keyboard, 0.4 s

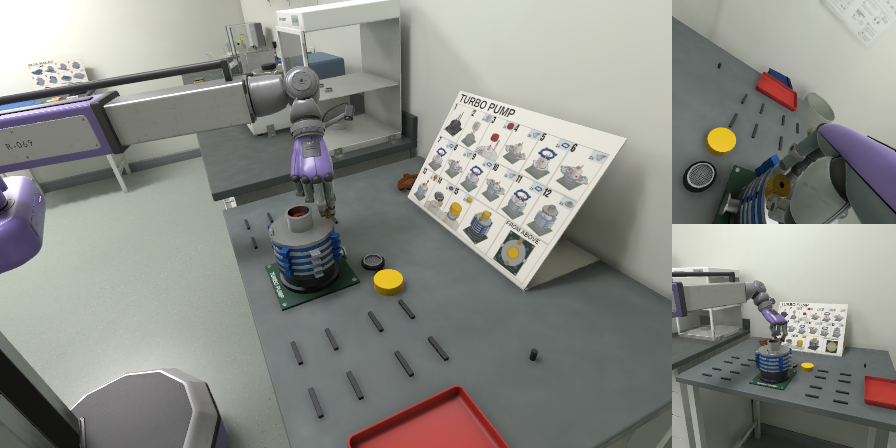R -57 360 629, 0 100 1, 9 1 -100, 17, tips 15 31 121, 24 63 123, 6 63 122, -8 30 73, -16 31 64. Base. Camera 516, -6 54 84, 99 11 0

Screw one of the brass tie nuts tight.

> d1 e13 z4 thumb -1 -10 2 index 1 6 1 middle 0 5 1 little 0 0 1
